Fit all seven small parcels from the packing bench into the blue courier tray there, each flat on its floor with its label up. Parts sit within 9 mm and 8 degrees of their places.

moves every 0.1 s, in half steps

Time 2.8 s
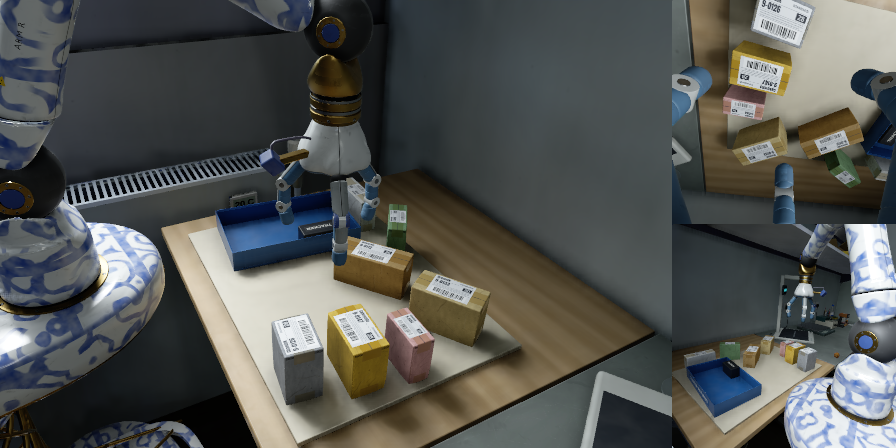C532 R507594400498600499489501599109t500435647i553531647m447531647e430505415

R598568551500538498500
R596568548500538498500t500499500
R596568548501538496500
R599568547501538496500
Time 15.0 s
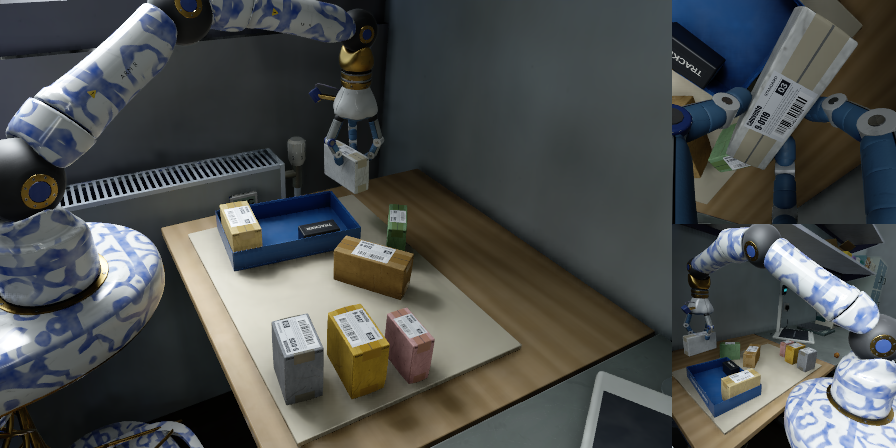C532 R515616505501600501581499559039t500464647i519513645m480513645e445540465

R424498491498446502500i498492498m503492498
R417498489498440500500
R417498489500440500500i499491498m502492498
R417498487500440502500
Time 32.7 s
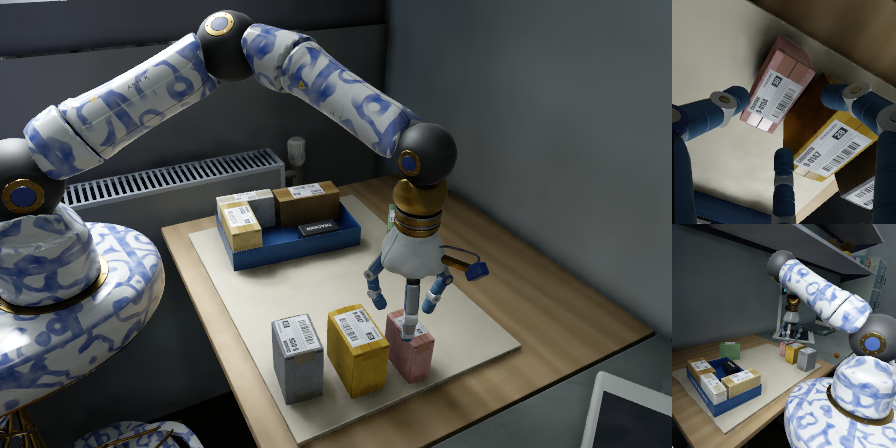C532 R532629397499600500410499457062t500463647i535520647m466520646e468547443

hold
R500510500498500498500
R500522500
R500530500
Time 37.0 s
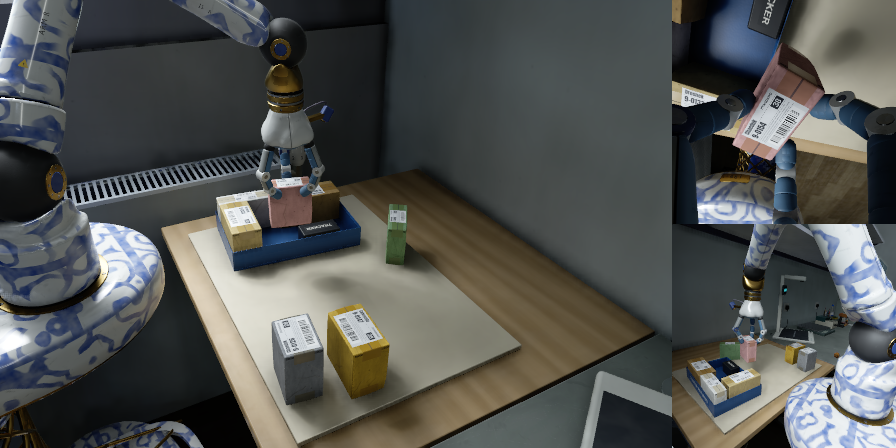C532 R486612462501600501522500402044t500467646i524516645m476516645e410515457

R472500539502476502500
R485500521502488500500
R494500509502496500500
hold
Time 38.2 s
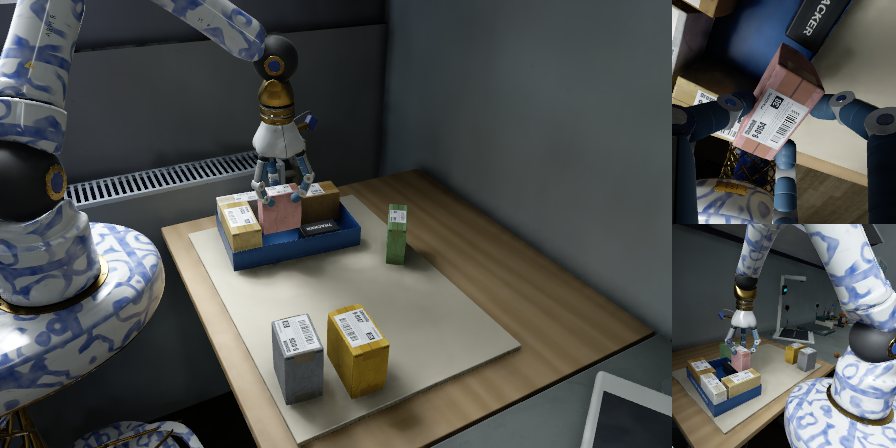C532 R480620470499600502538502408044t500467646i524516645m476516645e412517460

R500548498e516522524
R501546496t500510497i497492498m503492498
R503540496
R503532496
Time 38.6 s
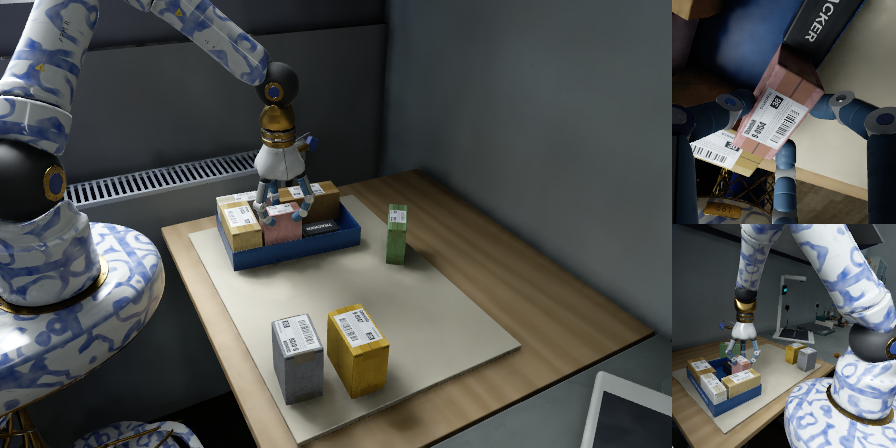C532 R481632470499600502538502408044t500467646i524516645m476515645e415521465

R501524496
R500514498
R500506498
R500502500
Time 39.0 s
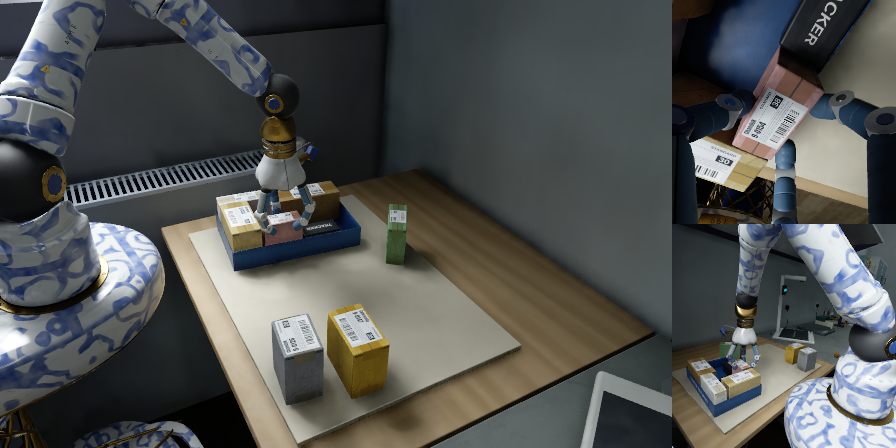C532 R481636469499600502538502408044t500467646i524516645m476515645e417523466

hold
hold
Rt500494500i503502500m497502500
hold
Rt500494500m497502500
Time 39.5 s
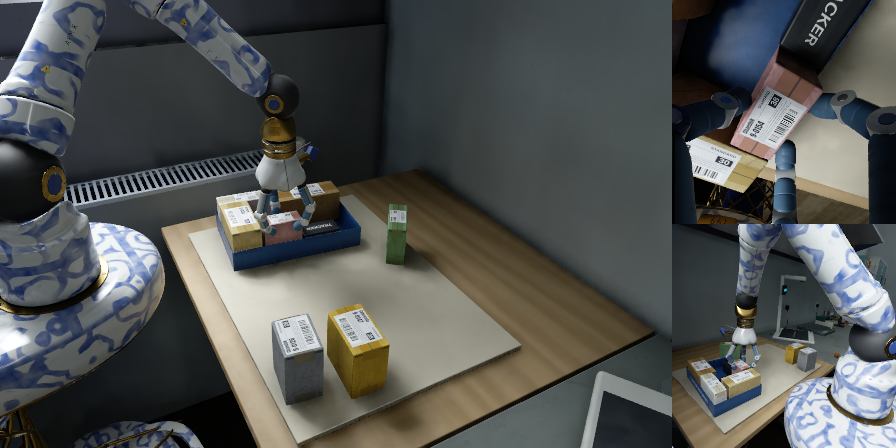C532 R481636469499600502538502408049t500463646i525516645m475516645e417523466

R500500500t500496500i504502500m496502500
Rt500499500i505502501m495502501
Ri506502501m494502501
Rt500501500i506502501m494503501
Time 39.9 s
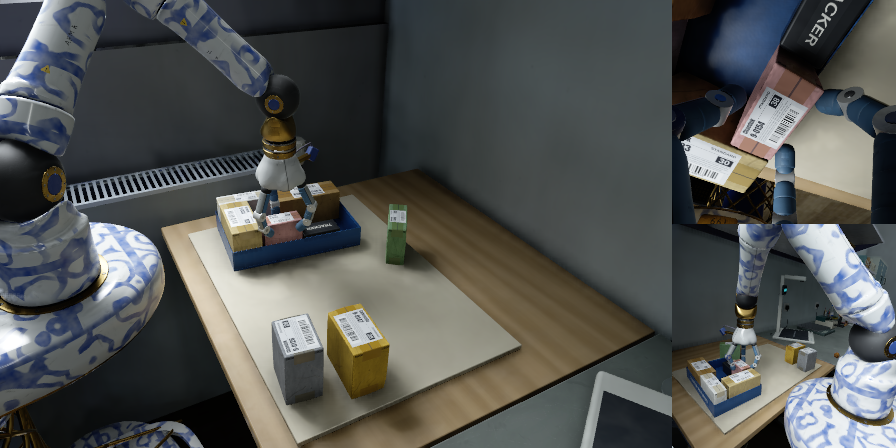C532 R481636469499600502538502408059t500460646i530519646m469519646e417523466

Ri506502500m494503500
Ri505502500m495503500
Ri505503500m495502500
hold
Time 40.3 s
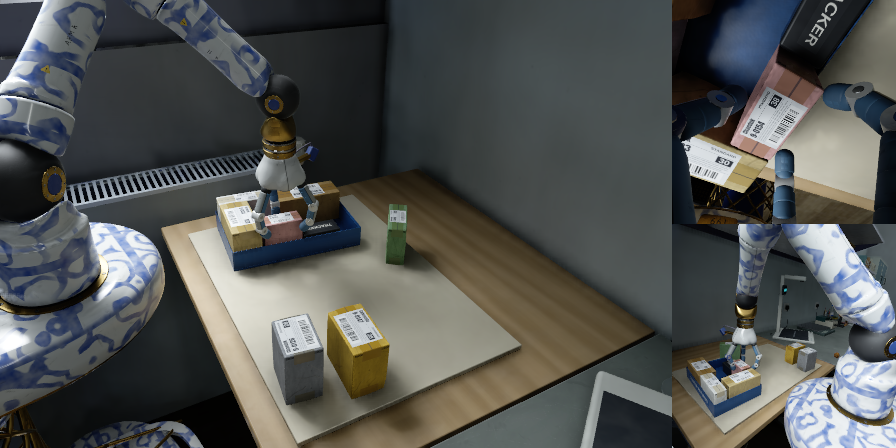C532 R481636469499600502538502408067t500460646i537521646m463522646e417523466

hold
R500480500t500495500i501500500
R500462498t500489500i505503500m495503500
R500452498t500485500i510506500m490506500
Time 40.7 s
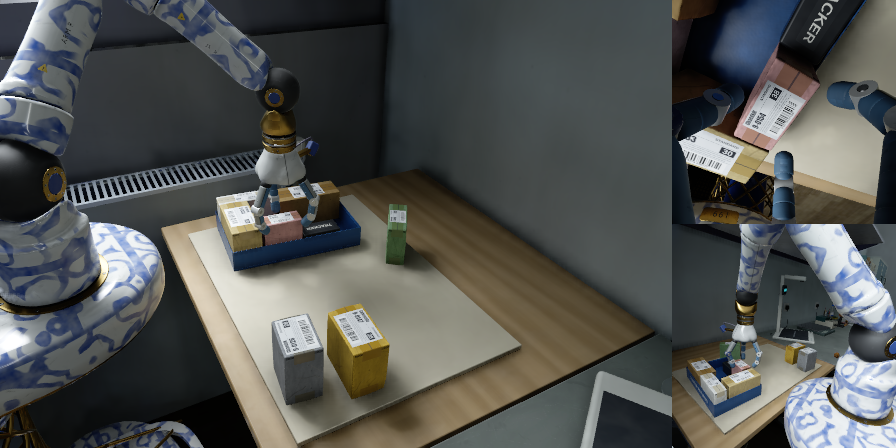C532 R481633469499600502538502408072t500458646i539522646m461522646e416521464

R501454494t500485500i512507500m488507500
R503468476i509505500
R505488454
R511498429500502500500
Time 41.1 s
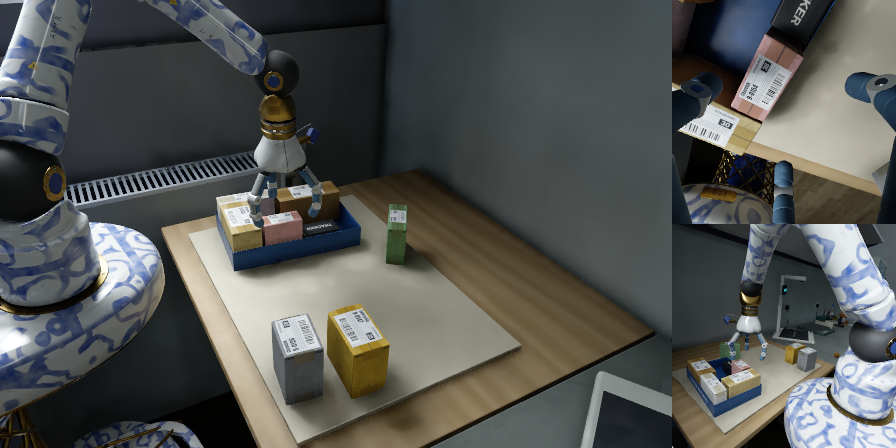C532 R481625466499600502538502408101t500441647i550529647m450529646e414517460

R515500407
R518500393498502500500e530490473
R517500387
R518500385498502500500
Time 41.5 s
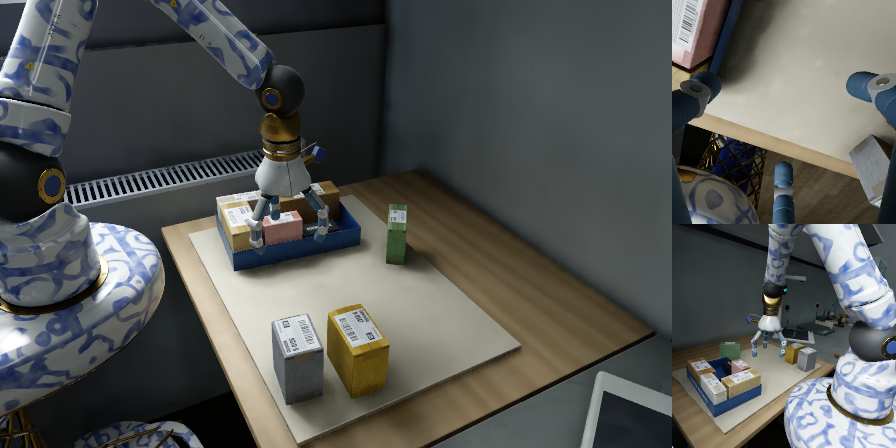C532 R485625442499600502537502407103t500441647i551530647m449530646e421514453

R518500383498502500500
R518500385498502500500
R518500385498502500500
R518500385498502500500
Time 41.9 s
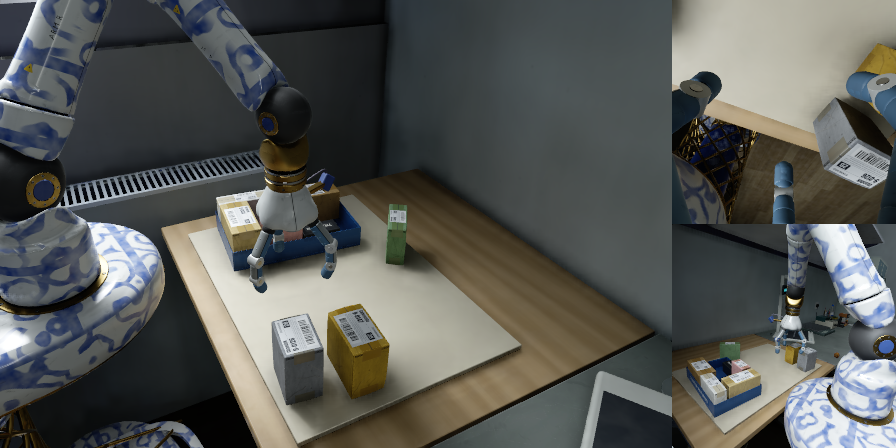C532 R489625417500600502535502406103t500441647i551530647m449530646e431513444

R518500385498502500500
R515498399496502499500e546514473
R513498417
R510500443498502500500
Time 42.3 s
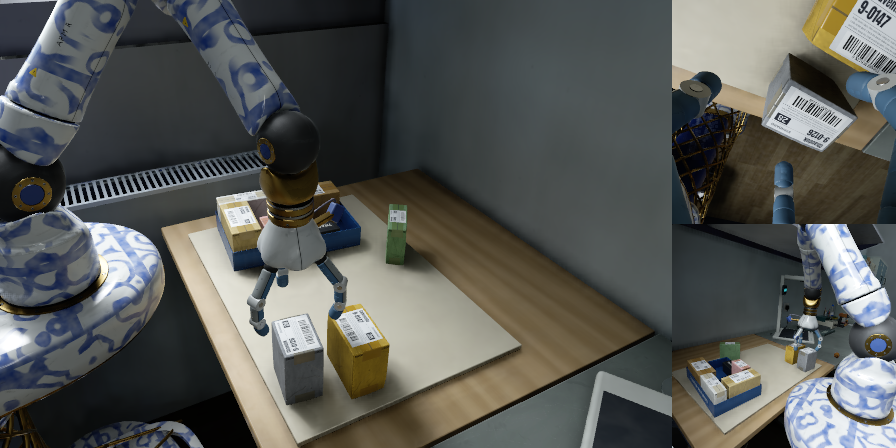C532 R492625395500600501534501406103t500441647i551530647m449530646e441515436

R505500464
R503500484
R501500496
hold
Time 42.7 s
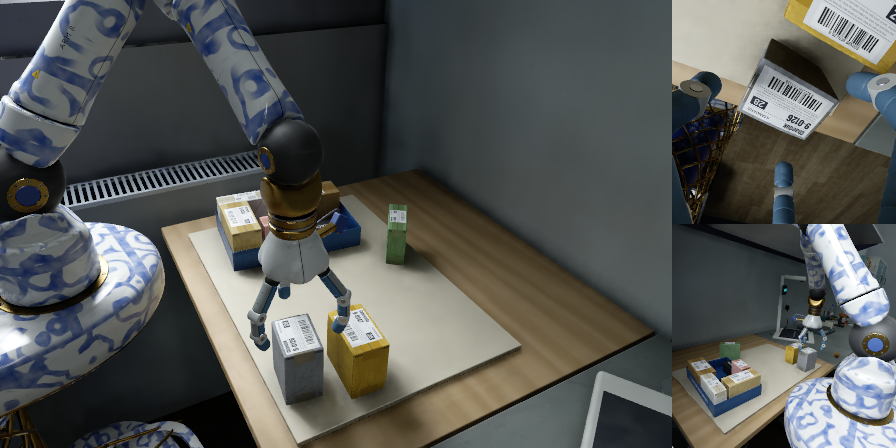C532 R493625390500600501534501406103t500441647i551530647m449530646e443516434

hold
R500510500498500500500t500509500i495497500m505497500
R498520500t500514500i490494500m510494500
R498528500t500513500i489494500m511494500
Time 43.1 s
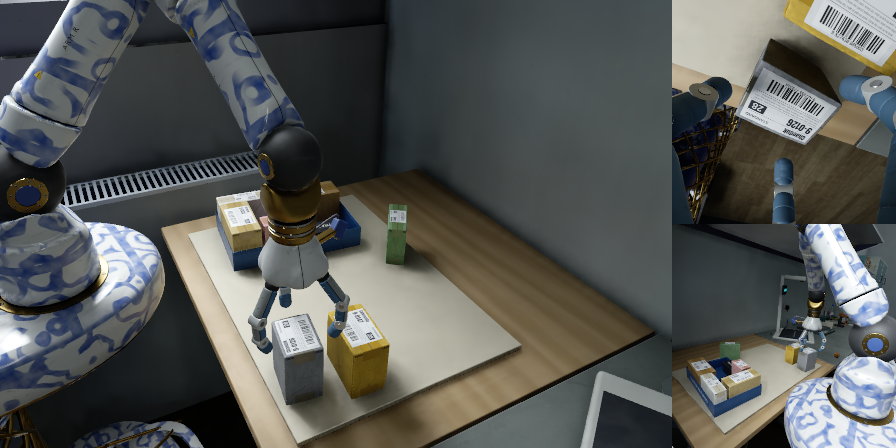C532 R492628390500600500534500406086t500451647i545526647m455526646e444516435

R500532500t500506500i490494500m511494500
R502524500t500504500i490494500m510494500
R500514500t500508500i490494500m510494500
Rt500512500i491495500m509495500
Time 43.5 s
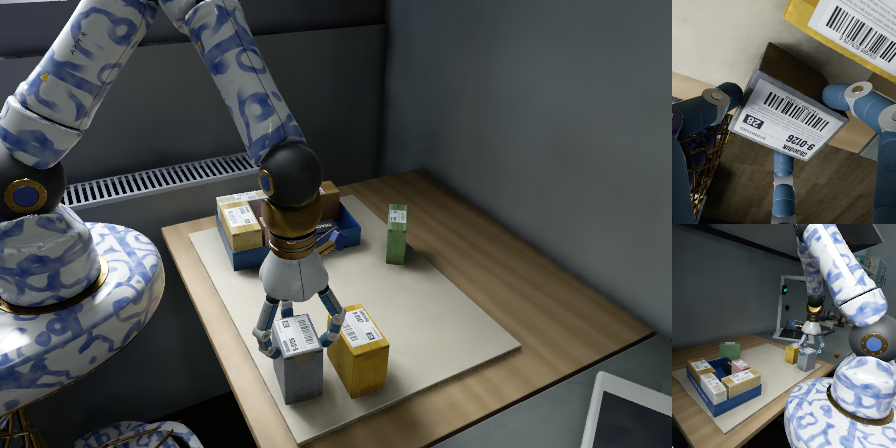C532 R492633390500600500534500406066t500458647i536520647m465520647e447519434

R500502500t500502499i497498499m503499499
R500502500t500504499i491495498m508496498
Rt500508497i487492496m513493496
R500498500t500509498i487493497m512493497
R500482500
R500462502m511494497
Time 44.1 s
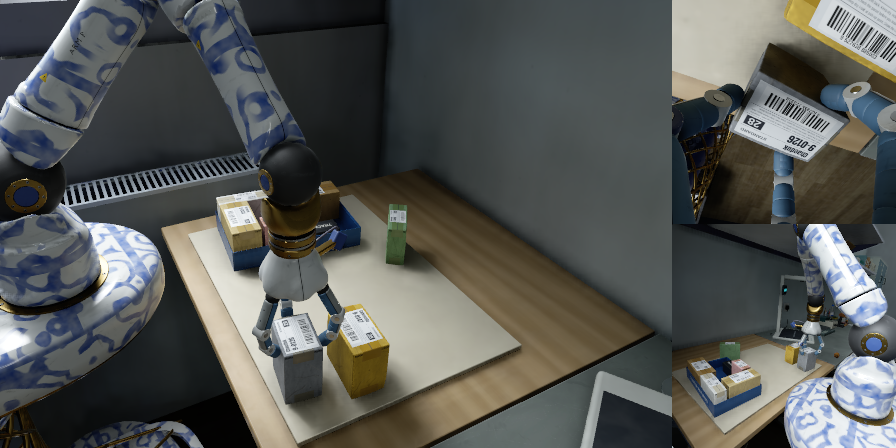C532 R493631390500600500534500406064t500459646i535520646m466519646e446518434

R497436516
R494416531i488494497
R487414554e421466518
R483422574
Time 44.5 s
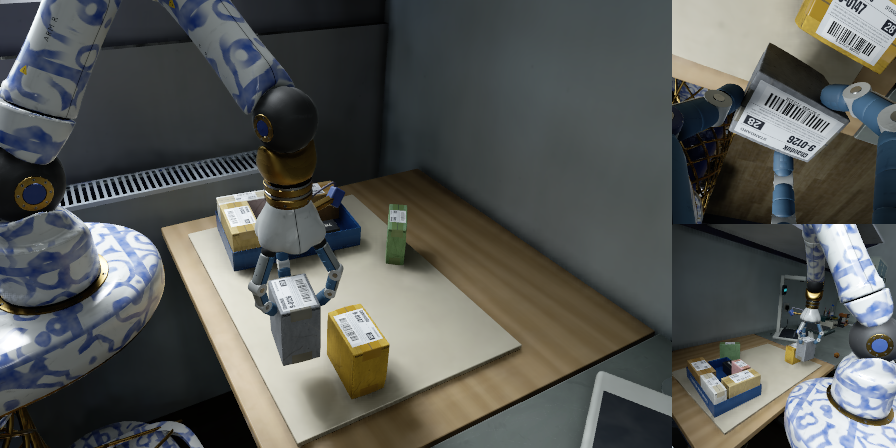C532 R492618394500600500534499406064t500459646i535520646m466519646e433511436

R481446592500498500500
R477470603
R475488611
R475496613500498502500e450502535
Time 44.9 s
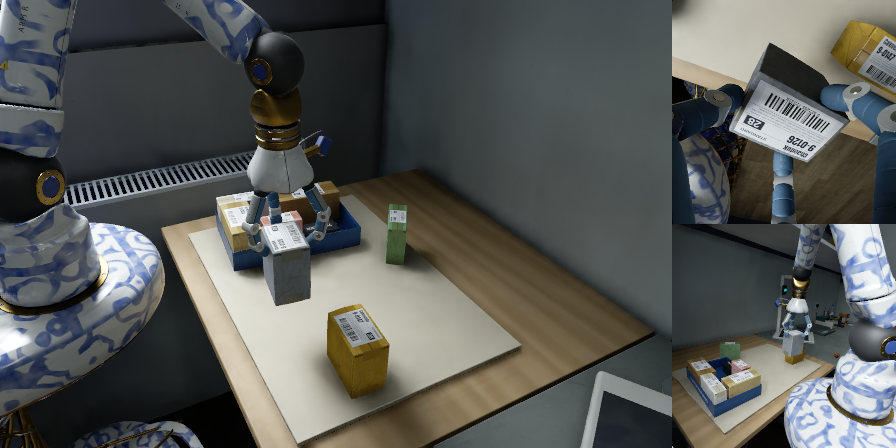C532 R487607418501600499534499406064t500459646i535520646m466519646e417507440

R475500611e455508538
R475500611m512495497e458508534
R473500611502498500500e463510533
R473500609
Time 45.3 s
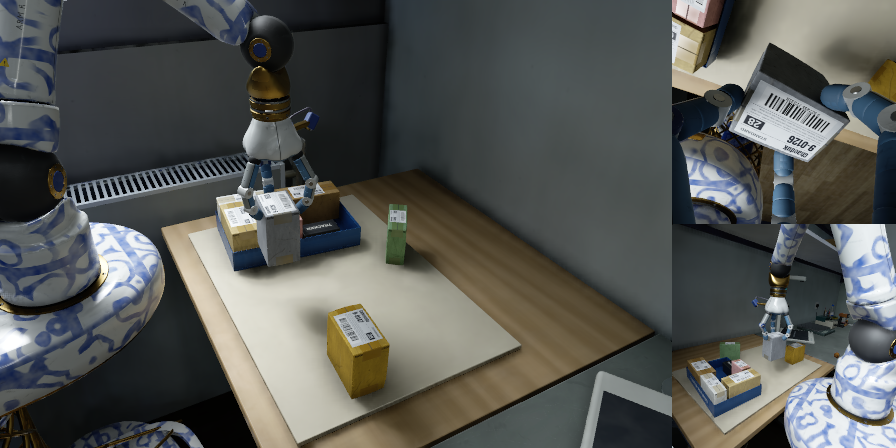C532 R481607442501600498536498407064t500459646i535520646m466519646e408509449

R475500609502498500500
R477498610
R477498610502498500500
R476500607
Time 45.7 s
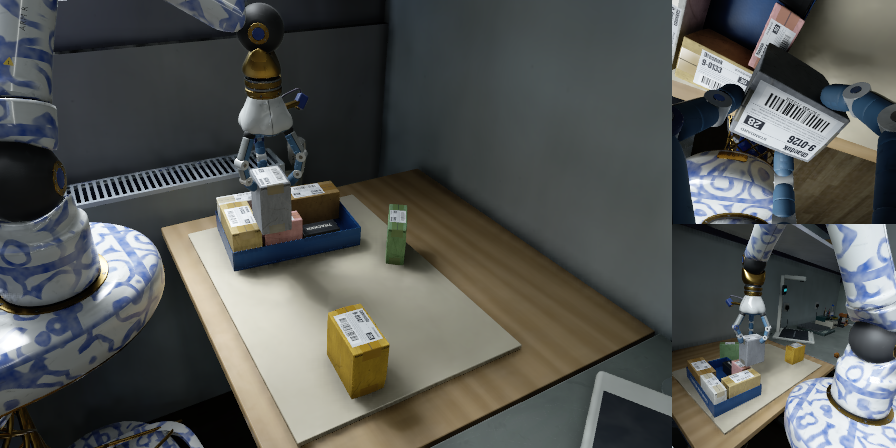C532 R477607463501600498537498407064t500459646i535520646m466519646e401513456

R478500596
R484500578502498500500
R489500555
R493498533
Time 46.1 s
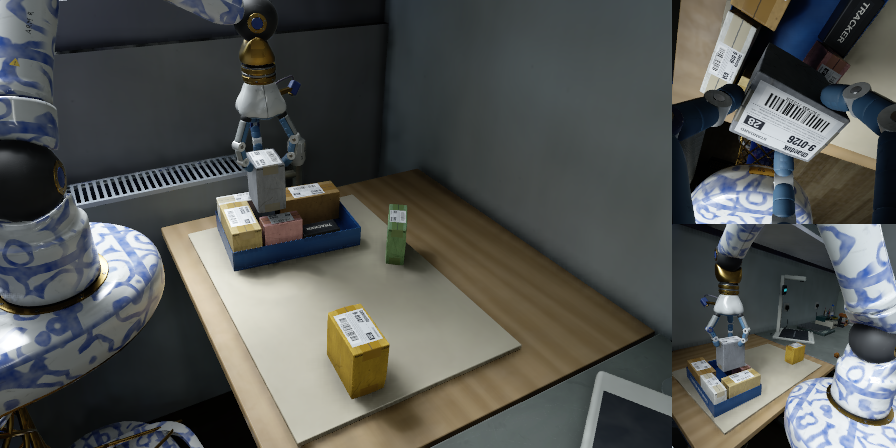C532 R472608483501600498538498407064t500459646i535520646m466519646e398517462

R497498514e496508507
hold
hold
hold
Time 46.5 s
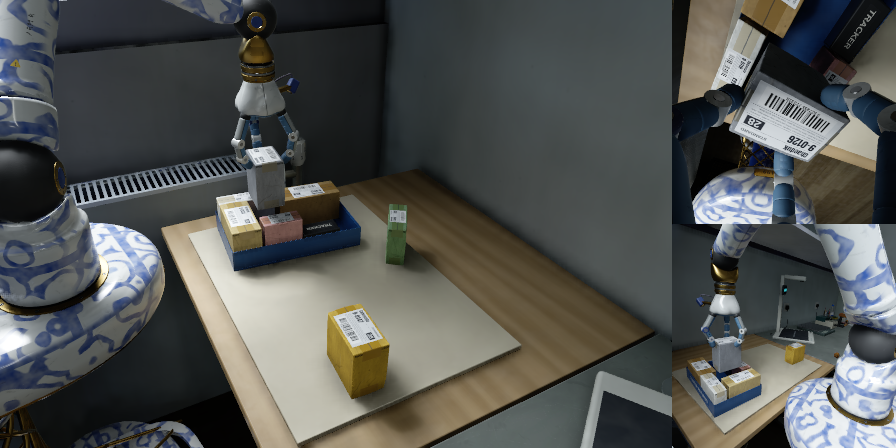C532 R472608485501600499538499407064t500459646i535520646m466519646e397518463

hold
R502504500
R502510502i487495497m512495497
R500518502
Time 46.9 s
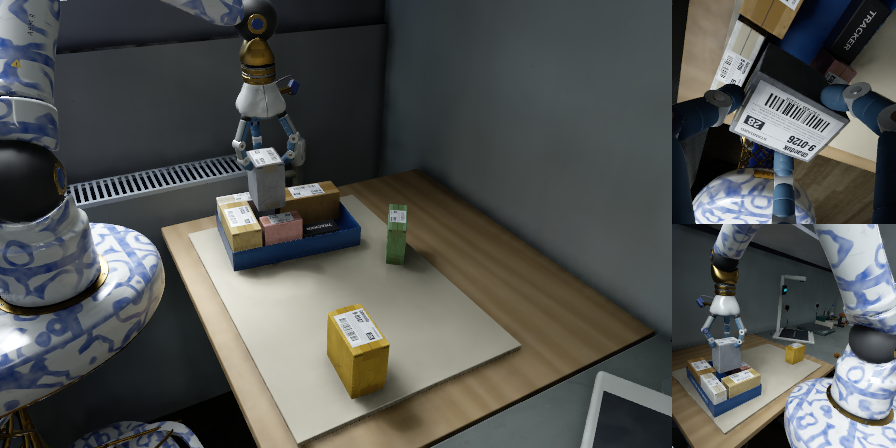C532 R472608485501600499538499407064t500459646i535520646m466519646e398519464

R500528500
R500538498
R500546500
R498550500
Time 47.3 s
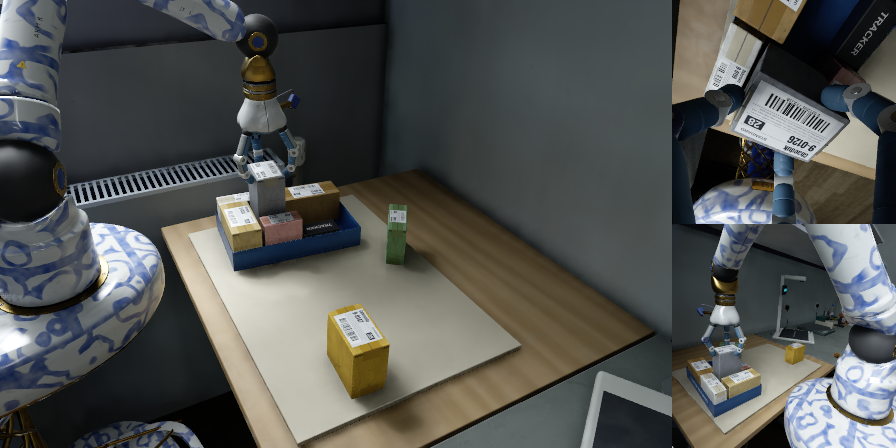C532 R472617485500600499538499407064t500459646i534520646m466519646e399521466

R498550500
R498548498
R498542498
R498532500
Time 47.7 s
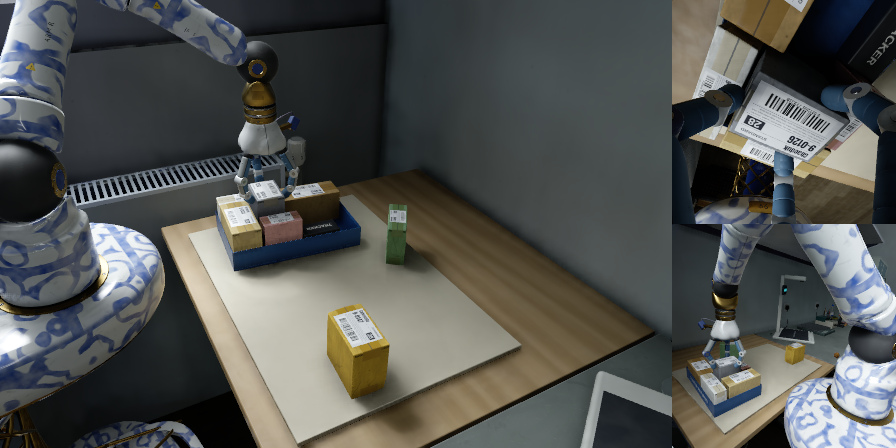C532 R471628485500600499538499407064t500459646i534520646m466519646e402525470

R498522500
R498514498
R500508498m513496497
hold
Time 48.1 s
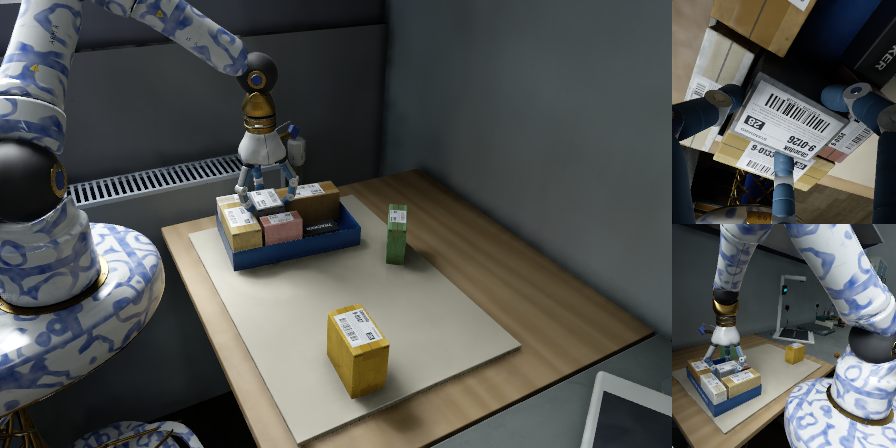C532 R471631485501600499538499407064t500459646i534520646m466519646e403526471

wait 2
R500502502t500503500i493497499m506498499
Rt500499500i499500500m500499500
R500500500i501500500m499500500
Rt500498500i501501500m499500500
R500498500t500498500i501501500m499501500
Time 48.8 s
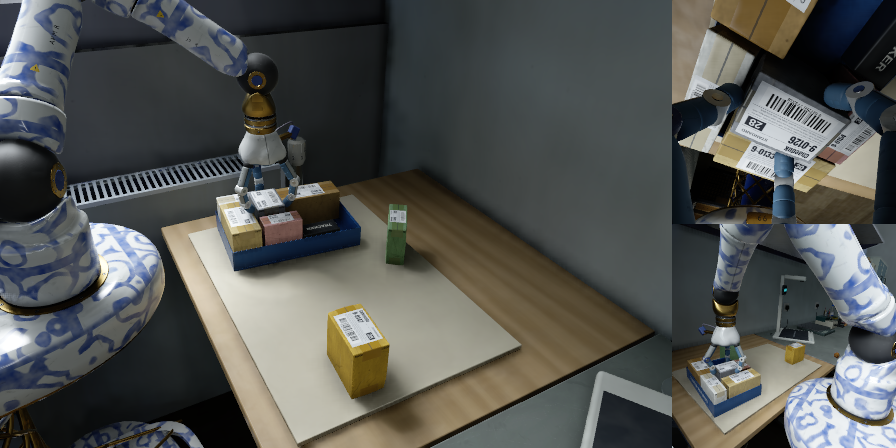C532 R471632485501600499538499407068t500457646i537521647m464521646e403526471

R500494500t500497500i502501500m498502500
R500480500t500492500i508505500m491505500
R500466500t500491500i509505500m490506500e489490492
R500470498m493504500e491492494
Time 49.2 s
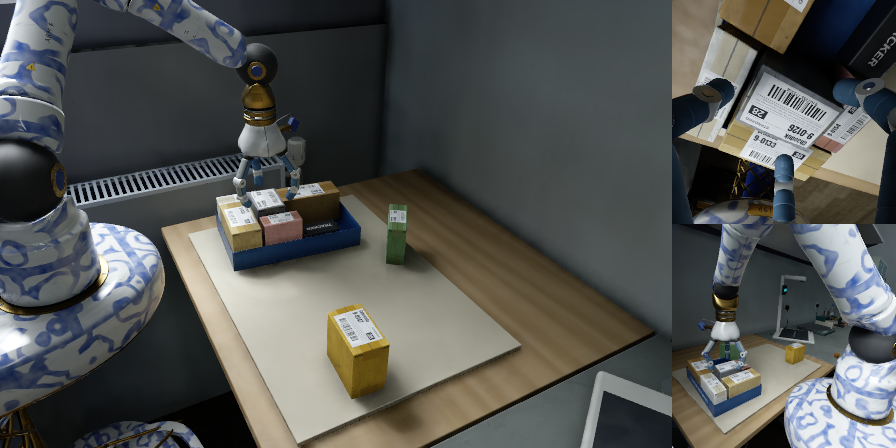C532 R471627485501600500538499407083t500450646i543525647m458525646e402524470

R502484498500498502500
R521494498500492500500
R542498496500482500500m499500500
R569500492500470500500
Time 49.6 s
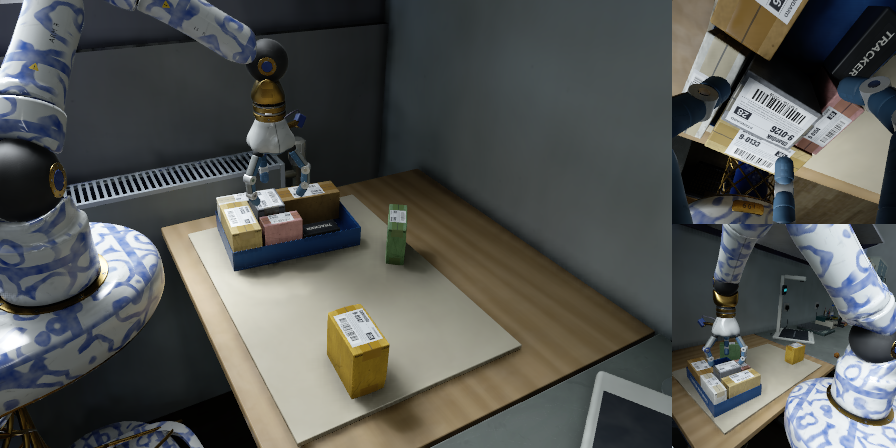C532 R476625485500600499544499410089t500447646i546527647m455526646e405525470

R593500486500460500500
R611502484500452500500
R620504484502446500500
R624506483502444498500e604542493
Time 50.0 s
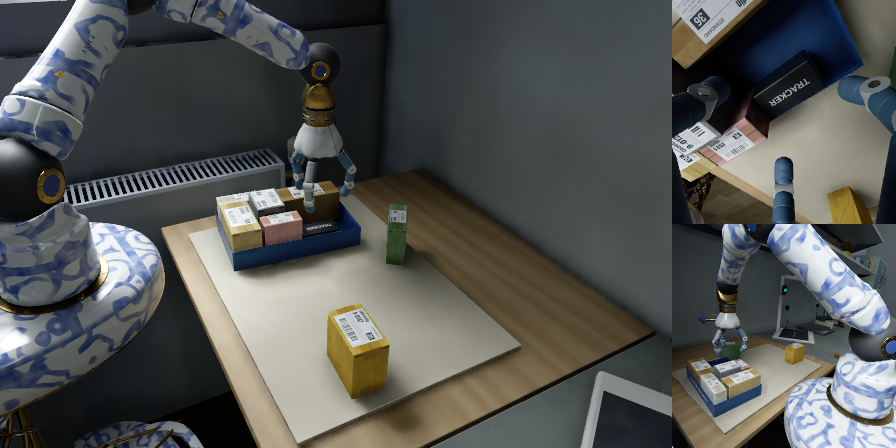C532 R501626481499600499575500434090t500447646i546527647m454526646e425530470

R624506483502446498500
R624506485500446498500
R622506484500446498500
R609506486502452498500
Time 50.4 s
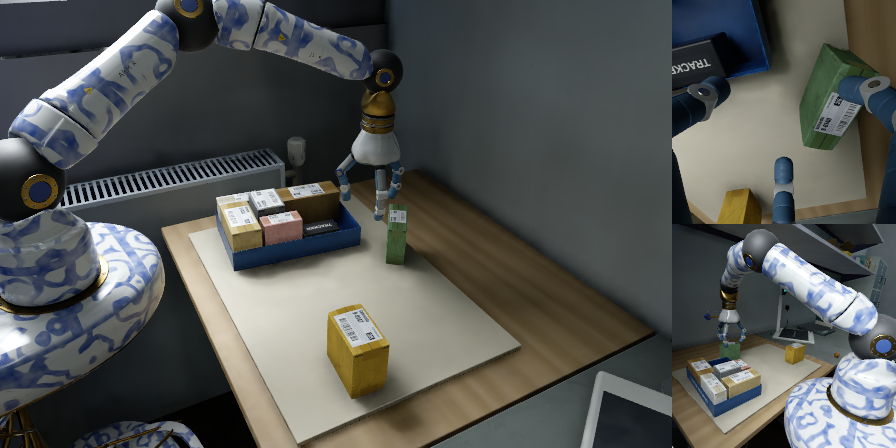C532 R528627477499600499595500469090t500447646i546527647m454526646e448542466

R592506488502460498500
R567504491502470498500
R540504496502482498500
R518500500502492498500
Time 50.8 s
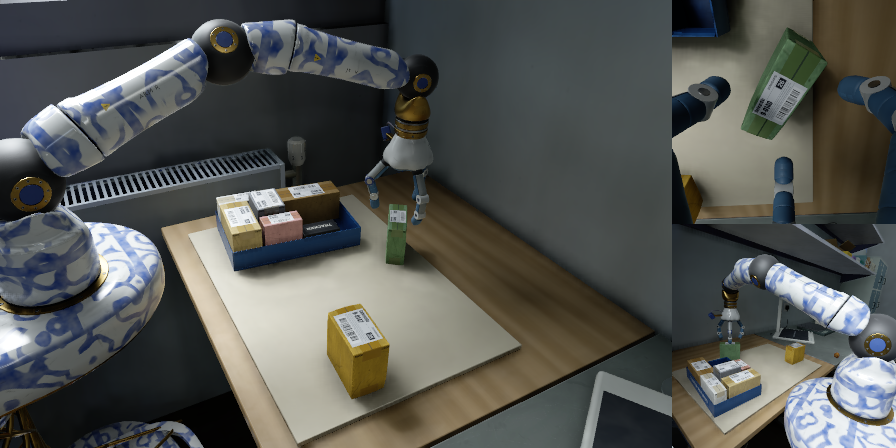C532 R540628475499600499599501488090t500447646i546527647m454526646e461553458

hold
R500500500500500498500
hold
hold
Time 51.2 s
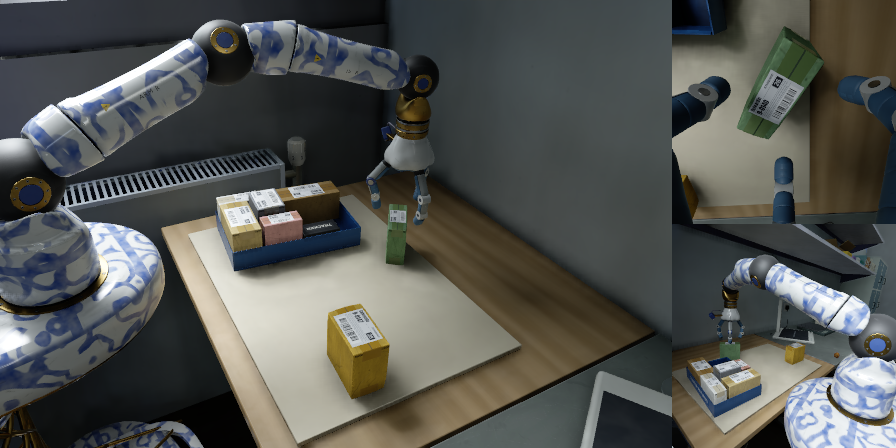C532 R540628475500600500599500488090t500447646i546527647m454526646e462553458

R502510500t500503500i498499500m503499500
R502524500t500509500i493496500m508496500
R500536500t500512500i490494500m511494500
R500538500t500512500i490494500m510494500
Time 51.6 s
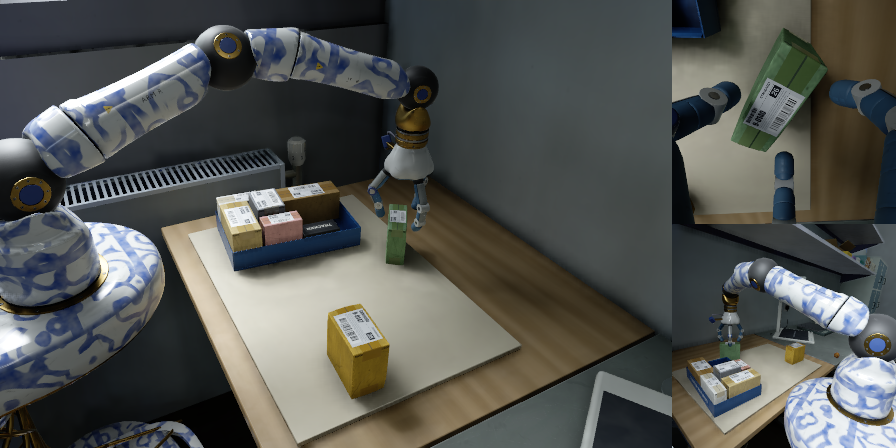C532 R541634476500600500599500488071t500457646i539522647m462522646e462555459

R500530500500498500500t500511500i490494500m510494500
R500518500t500511500i490494500m510494500
Rt500511500i489494500m510494500
Rt500500499i499499500m501499500
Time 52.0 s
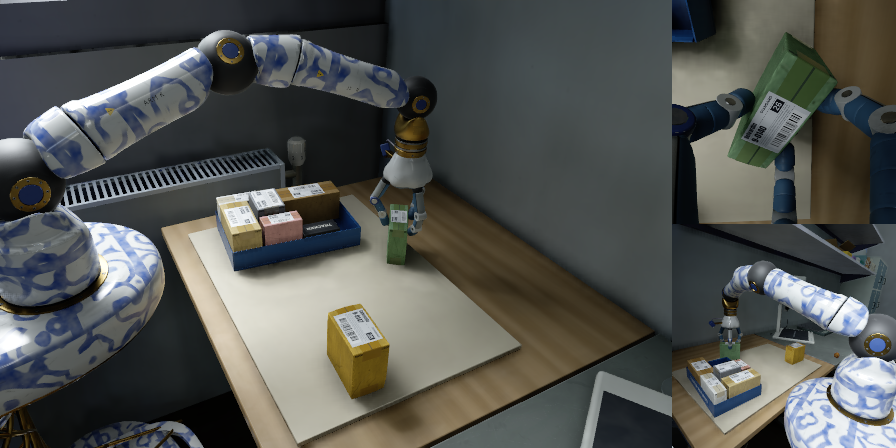C532 R541637476500600500599500489050t500467647i528517647m472517647e463557459

Rt500503498i497497498m503497498
Rt500507497i493494496m507494496
R500496500t500509497i492494496m508494496
R500482500t500511497i492494497m509493497
R498464502i494494498m506493498
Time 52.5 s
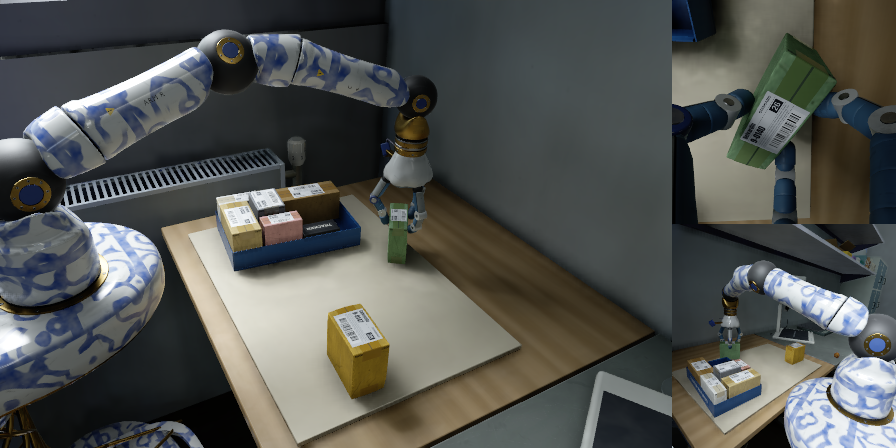C532 R541636476500600500599500489046t500467646i525516645m475516645e463556459

R489440506500496500500i495494499
R475422513500488500500i496494499e472458508
R456420524500478500500
R437430536500470500500i496493498m504492498
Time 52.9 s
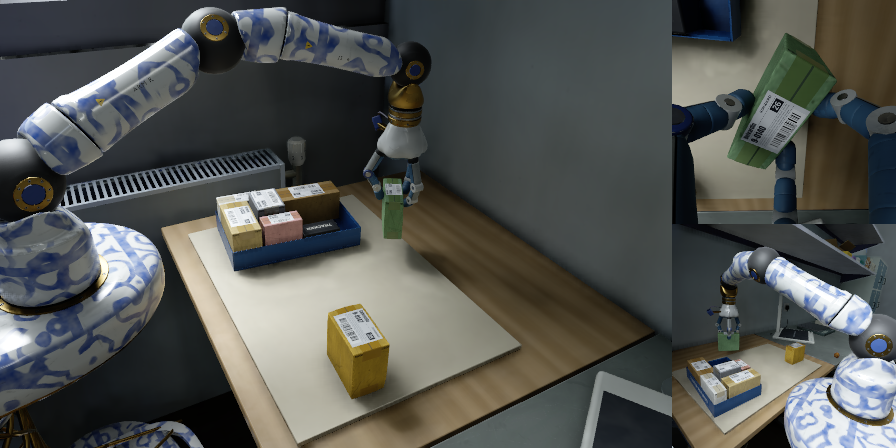C532 R535622479500600500600500498045t500467646i525516645m475516645e456547460

R422454543500462500500
R414478550500458502500
R421494545498462502500
R433498537498468500500i493495497m508495497
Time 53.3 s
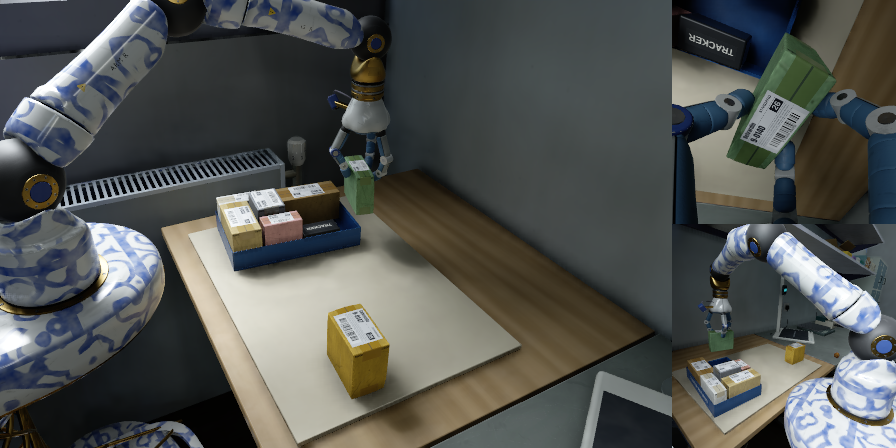C532 R519615488501600500597499526045t500467646i525515645m475515645e442535464

R454500525500478500500
R472500515500488502500
R489500506500494502500i495494498m505493498
hold
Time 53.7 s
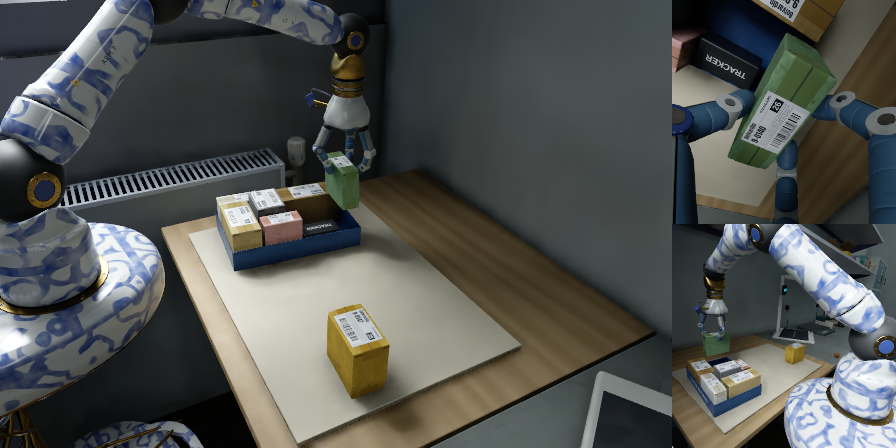C532 R512616492501600500593500537043t500467646i523516645m477516645e437532465

R500498500
hold
hold
R502504500499502504500
R502510500i496493498m504492498
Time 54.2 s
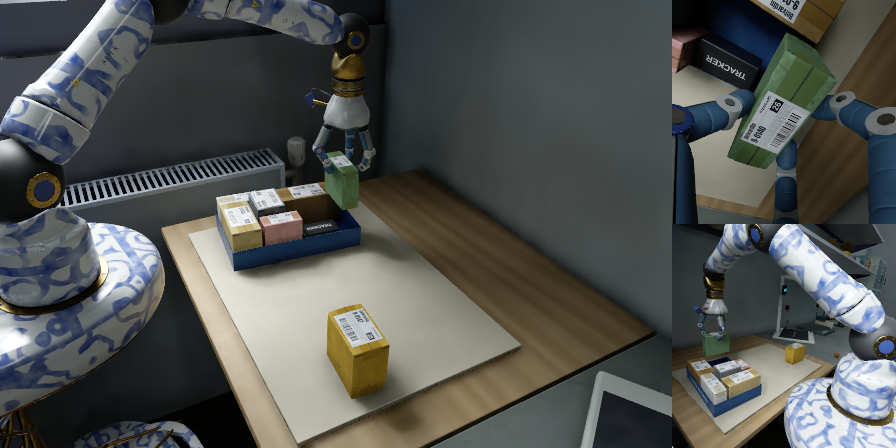C532 R512616492500600500593500537043t500467646i523516645m477516645e438533465

R502518498499502504500
R500524500
R500534500500500500500t500509498i495495498m506494498e501514513
R500542500
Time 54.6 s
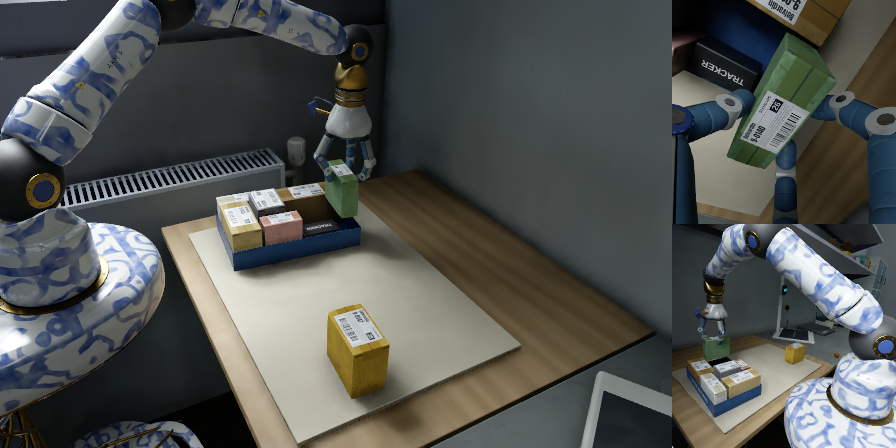C532 R512621492498600499593502536043t500467646i523516645m477516645e440535466

R500544500
R500544498
R500540500
R500536500
